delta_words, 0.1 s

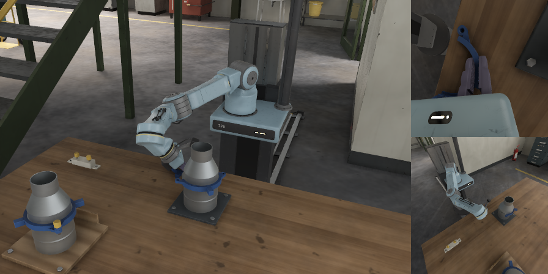R -35 689 1071, 64 76 12, 17 1 -98, 9. Camera 706, 1 46 89, 100 -3 0

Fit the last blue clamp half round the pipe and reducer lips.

R right 0 close 9
